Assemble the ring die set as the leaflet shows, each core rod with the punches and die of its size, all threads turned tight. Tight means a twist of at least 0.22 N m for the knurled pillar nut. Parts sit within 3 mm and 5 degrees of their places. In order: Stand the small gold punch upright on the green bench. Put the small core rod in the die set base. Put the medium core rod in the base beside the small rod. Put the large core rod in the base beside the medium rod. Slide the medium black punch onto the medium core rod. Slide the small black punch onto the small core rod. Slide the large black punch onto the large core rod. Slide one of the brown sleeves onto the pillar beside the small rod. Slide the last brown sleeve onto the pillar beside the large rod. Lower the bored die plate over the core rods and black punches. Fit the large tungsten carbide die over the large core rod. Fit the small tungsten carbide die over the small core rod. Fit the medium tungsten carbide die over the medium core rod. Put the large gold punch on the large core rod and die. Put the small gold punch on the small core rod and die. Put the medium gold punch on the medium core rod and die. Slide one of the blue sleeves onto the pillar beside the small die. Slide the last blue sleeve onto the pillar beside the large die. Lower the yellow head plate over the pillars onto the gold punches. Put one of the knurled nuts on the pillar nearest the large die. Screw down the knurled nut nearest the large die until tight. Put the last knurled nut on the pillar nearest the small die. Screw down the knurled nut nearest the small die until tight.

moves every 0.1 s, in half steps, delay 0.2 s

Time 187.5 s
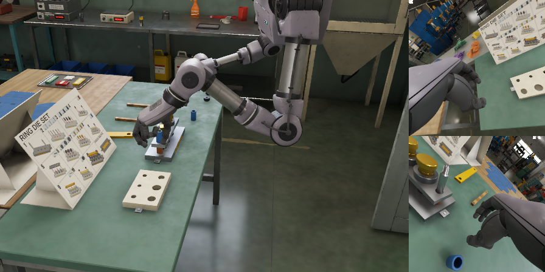C528 R469688686500600500401500489044t515517625i523576625m505576625r489540567l473538560e569613688 L463633499500600500599500510036t515479624i523428625m505428626r489460566l473463559e555627510

R545516509
R531518506
R517514503
R507506502
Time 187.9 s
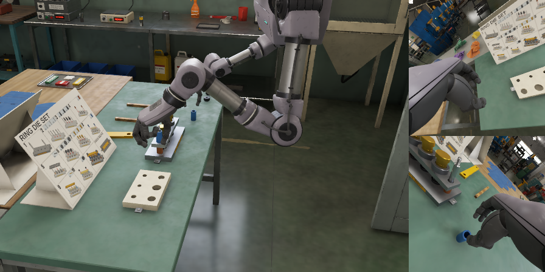C528 R481689688500600500401500489044t515517625i523576625m505576625r489540567l473538560e579605693 L463633498500600500599500510036t515479624i523428625m505428626r489460566l473463559e555627510

hold
hold
hold
R497524500t500504500i500496500m500497500
R499546501t500506500i500495500m500495500
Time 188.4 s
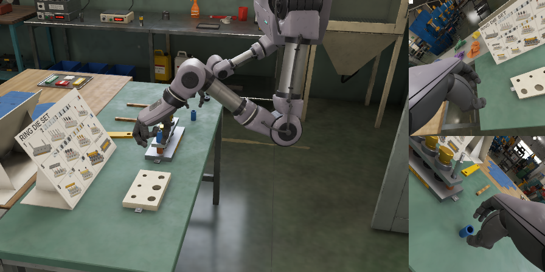C528 R484691689500600500401500489044t515517625i523576625m505576625r489540567l473538560e580605692 L463633498500600500599500510036t515479624i523428625m505428626r489460566l473463559e555627510

R499548499i499495500
R500534500t500505500i499495500m500495500
R500516500t500505500i499495500m500495500
Ri499494500m500495500
